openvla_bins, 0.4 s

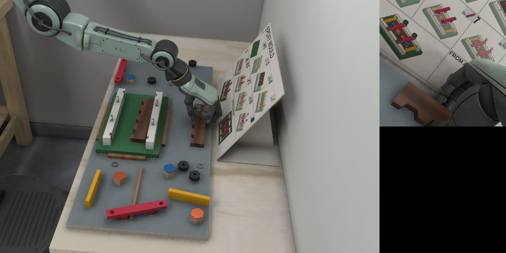R 37 -30 1386, -7 77 64, 100 10 -1, 28, tips 20 33 148, 31 80 150, 8 80 150, -13 48 74. Base. Camera 892, 7 -77 -64

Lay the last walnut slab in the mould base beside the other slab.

129 113 115 128 128 128 29 128 128 128 128 128 128 128 128 128 128 129 124 128 128 128
